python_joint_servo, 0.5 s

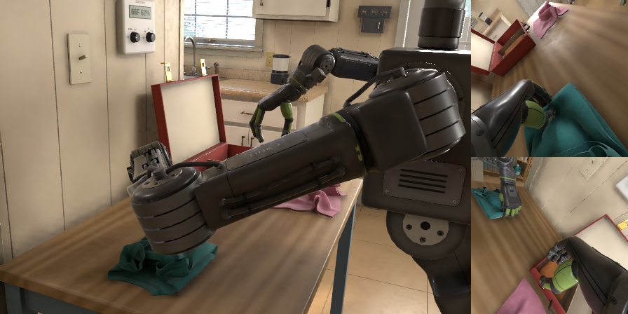R joints 74 85 -66 138 77 -64 31, 369 -260 200, 0 0 -100, 91 42 0, 40, tips 15 20 124, 21 74 125, 4 74 125, -13 75 122, -27 76 109. L joints 63 30 -78 87 89 -62 -43, 460 45 15, 0 9 -100, 3 100 9, 1, tips 17 -44 121, 21 -60 125, 4 -59 124, -13 -57 122, -27 -59 109. Torso joints 449. Base. Camera 41 814 461, 35 -89 -27, -92 -38 4
right.servo_j([1.291, 1.486, -1.154, 2.400, 1.339, -1.113, 0.539])
right.gripper.move(0.040)
right.move_thumb(0.015, 0.020, 0.124)
right.move_index(0.021, 0.074, 0.125)
right.move_middle(0.004, 0.074, 0.125)
right.move_ring(-0.013, 0.075, 0.122)
right.move_little(-0.027, 0.076, 0.109)
left.servo_j([1.107, 0.529, -1.368, 1.521, 1.550, -1.077, -0.747])
left.gripper.move(0.001)
left.move_thumb(0.017, -0.044, 0.121)
left.move_index(0.021, -0.060, 0.125)
left.move_middle(0.004, -0.059, 0.124)
left.move_ring(-0.013, -0.057, 0.122)
left.move_little(-0.027, -0.059, 0.109)
torso.move(0.449)
base.move(0.000, 0.000, 0.000)

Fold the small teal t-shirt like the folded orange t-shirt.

right.servo_j([1.291, 1.485, -1.154, 2.400, 1.339, -1.114, 0.539])
right.move_ring(-0.013, 0.074, 0.122)
left.servo_j([1.106, 0.535, -1.368, 1.522, 1.550, -1.080, -0.751])
left.gripper.move(0.000)
left.move_thumb(0.017, -0.052, 0.117)
left.move_index(0.020, -0.051, 0.122)
left.move_middle(0.005, -0.055, 0.123)
left.move_ring(-0.013, -0.056, 0.122)
left.move_little(-0.027, -0.057, 0.109)
